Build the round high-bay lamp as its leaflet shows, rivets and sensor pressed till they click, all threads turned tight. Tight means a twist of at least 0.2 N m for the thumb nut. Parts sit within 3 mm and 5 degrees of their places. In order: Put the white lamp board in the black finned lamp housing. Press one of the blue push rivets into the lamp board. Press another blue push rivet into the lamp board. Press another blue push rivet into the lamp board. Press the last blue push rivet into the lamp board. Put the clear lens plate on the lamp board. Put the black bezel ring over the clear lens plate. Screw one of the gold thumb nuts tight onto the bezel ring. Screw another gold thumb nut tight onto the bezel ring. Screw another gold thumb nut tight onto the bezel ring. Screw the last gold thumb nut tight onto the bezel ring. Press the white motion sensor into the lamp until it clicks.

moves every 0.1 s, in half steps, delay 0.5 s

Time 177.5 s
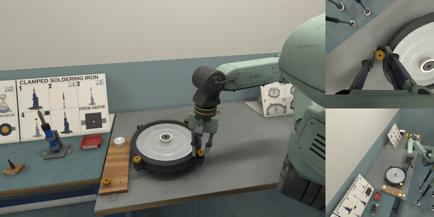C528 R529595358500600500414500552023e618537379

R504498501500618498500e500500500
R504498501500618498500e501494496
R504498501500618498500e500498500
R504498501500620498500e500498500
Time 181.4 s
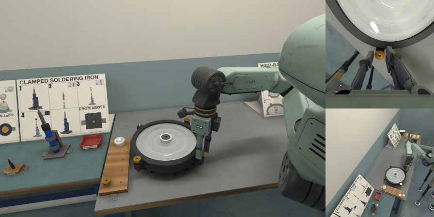C528 R529595359500600500541500591032e614550385

R500500500500392500500e498504501
R500500500500392500500e500504502
R500500500500392500500e500504502
R500500500500392500500e500496498
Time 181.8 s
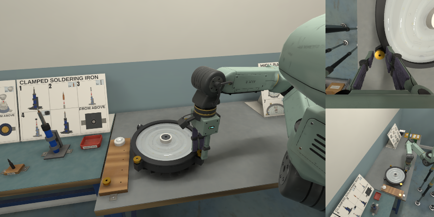C528 R529595358500600500461500592032e614549385

R500500500500392500500e498504501
R500500500500392500500e500502500
R500500500500390500500e503492497
R500500500500390500500e502496499
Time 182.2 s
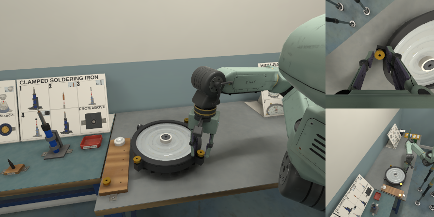C528 R529595359500600500406500535032e614550385

R500500500500394500487e500496498
R500500500500430500500e500496498
R500500500500472500500
R500500500
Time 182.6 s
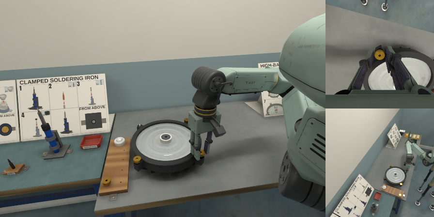C528 R529595358500600500410500456032e614550385

R500500500500500500500
hold
R500500500500504500493
R500500500500540500504
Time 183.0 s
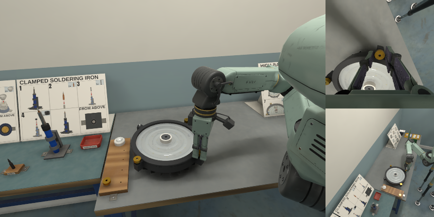C528 R529595358500600500461500408028e615549385

R500500500500586500500
R500500500500612500500e516432469
R500500500500618500500e511442472
R500500500500620500500e506468483
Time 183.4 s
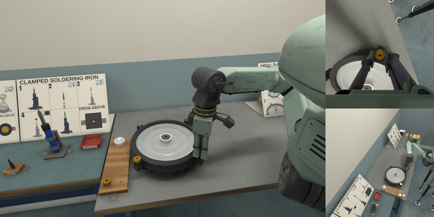C528 R529595359500600500463500407024e615549385

R500500500500618500500e501494496
R500500500500614500500e497510505
R500500500500618500500e499506504
R500500500500620500500e500496498
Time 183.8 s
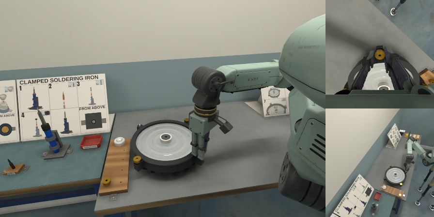C528 R529595359500600500421500439024e617541381

R500500500500620500500e498500500
R500500500500620500500e500504502
R500500500500618500500e501494496
R500500500500620500500e503494497
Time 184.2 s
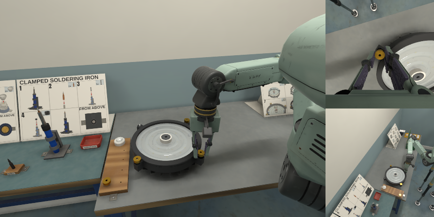C528 R529595359500600500403500522024e617538379

R500500500500620500500e500500500
R500500500500618500500e497508505
R500500500500618500500e500500500
R500500500500616500500e500500500
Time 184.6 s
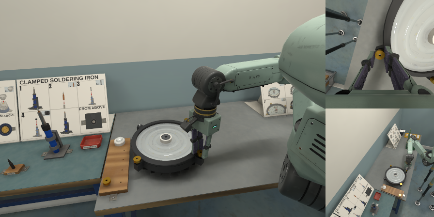C528 R529595358500600500456500590024e617538380

R500500500500616500500e500504502
R500500500500618500500e500496498
R500498500500618500500e501492496
R500498500500620500500e500500500
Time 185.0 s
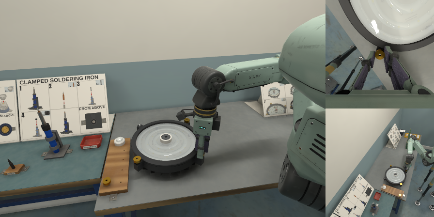C528 R529595358500600500533500594024e617537379

R500498500500618500500e500498500
R500498500500616500500e501490494
R500498500500614500500
R500498500500576500500e505466481
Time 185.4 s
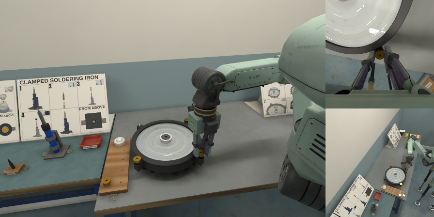C528 R529596358500600500597500525024e617537379

R500498500500530500500
hold
hold
R500498500500500500500
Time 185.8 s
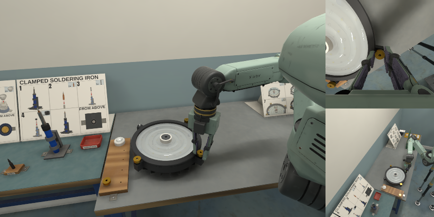C528 R529596358500600500579500439024e617536379

R500498500500500500510
R500498500500500500508
hold
hold
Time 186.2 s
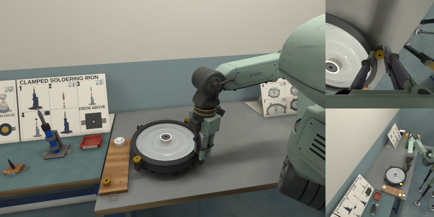C528 R529596359500600500554500416024e618531376

hold
R500502500500488500500
R500502500500470500500
R500500498500438500500
R500500498500406500500e491556531
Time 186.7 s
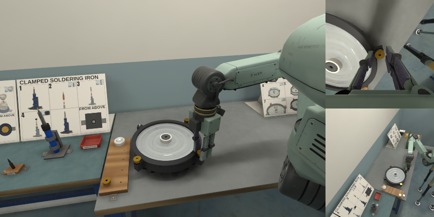C528 R529595359500600500554500416032e618531376

R500500500500392500500
R500502502500388500500e484566531
R500500500500386500500
R500500500500386500500e489526512
